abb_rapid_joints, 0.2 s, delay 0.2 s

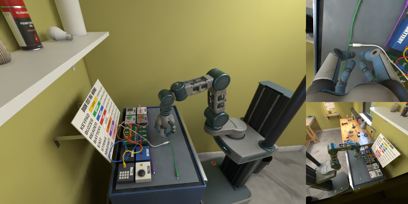R joints 6 -7 6 105 0 69 36, 568 -18 1034, 0 0 -100, 81 -58 0, 20, tips 0 -20 158, 19 0 157, 0 19 157, -20 0 157. Torso joints 594. Base. Camera 771 561 1676, -19 -81 -55, -97 23 -1
MoveAbsJ [6.5,-6.5,5.7,105.0,-0.1,69.2,35.9], vmax, fine, tool0;
g_MoveTo 19.8;
Set_thumb [0.0,-19.7,157.6];
Set_index [19.0,0.0,157.4];
Set_middle [0.0,19.0,157.3];
Set_ring [-19.6,0.0,157.3];
Set_torso [594.2];
Set_base [0.0,0.0,0.0];

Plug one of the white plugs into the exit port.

MoveAbsJ [5.5,-6.8,5.9,106.8,-0.2,67.2,37.1], vmax, fine, tool0;
g_MoveTo 24.6;
Set_thumb [0.0,-21.7,157.6];
Set_index [22.0,0.0,157.4];
Set_middle [0.0,22.0,157.3];
Set_ring [-22.6,0.0,157.3];
